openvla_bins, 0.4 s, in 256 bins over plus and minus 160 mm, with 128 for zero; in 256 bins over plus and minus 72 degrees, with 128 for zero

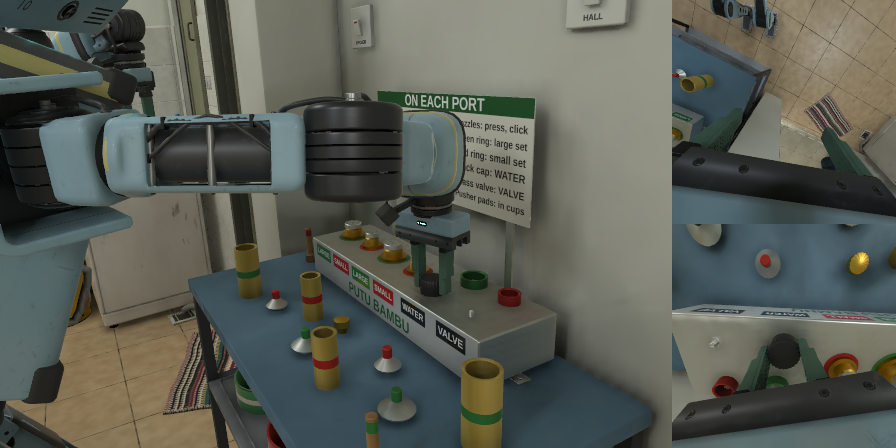R 156 94 853, 7 95 30, -68 -17 71, 39. L -441 -224 1187, 6 95 31, -66 -19 73, 110. Base. Camera 463, -7 -95 -30

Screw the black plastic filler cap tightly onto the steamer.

128 128 128 133 207 153 0 128 128 128 128 128 128 255 128 128 128
